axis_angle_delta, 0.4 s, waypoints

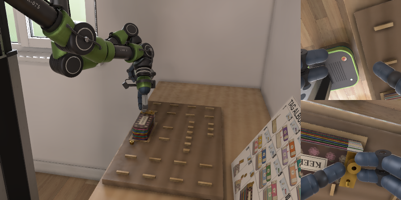R 381 266 81, 0 0 -100, -33 95 0, 11, tips 0 -15 128, 12 13 129, -12 14 130. L 319 482 131, 0 0 -100, 93 -36 0, 53, tips 0 36 133, 12 -35 134, -12 -35 134. Base. Camera 638 -836 583, -19 91 -37, 98 21 1

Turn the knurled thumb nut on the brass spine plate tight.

right position: 0.1 0.1 -0.1; rotation: 0.00 0.01 1.00 23.3; gripper: 1.1; thumb: 0.0 0.0 0.0; index: 0.0 0.0 0.0; middle: 0.0 -0.1 0.0
left position: 0.0 0.0 0.0; thumb: 0.0 0.0 0.0; index: 0.0 0.0 0.0; middle: 0.0 0.0 0.0
base: 0.0 0.0 0.0
